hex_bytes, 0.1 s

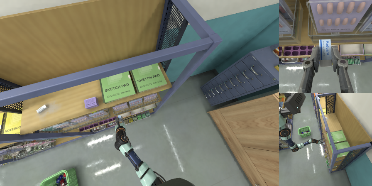R -166 840 89, -23 69 68, 95 0 32, 23. Base. Camera 1645, 0 93 36, 100 0 0

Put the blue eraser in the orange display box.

7A9801853800800800FFF800800800
